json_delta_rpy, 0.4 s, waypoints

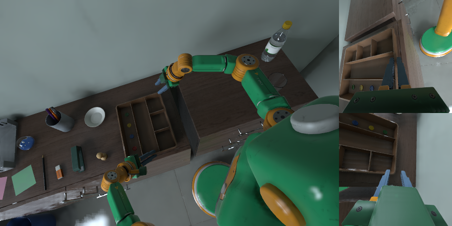R 526 -237 108, 53 17 -83, 66 -69 28, 31. L 418 37 34, -19 -65 -74, -64 65 -40, 8. Camera 232 66 784, 26 -29 -92, -88 -46 -10

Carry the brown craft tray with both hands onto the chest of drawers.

{"right": {"position": {"x": 41.4, "y": 15.6, "z": -81.4}, "rotation": {"roll": -0.1, "pitch": -0.1, "yaw": 1.1}}, "left": {"position": {"x": 1.1, "y": 0.5, "z": 0.9}, "rotation": {"roll": -0.5, "pitch": -0.8, "yaw": 0.0}, "grip": 0.09}}
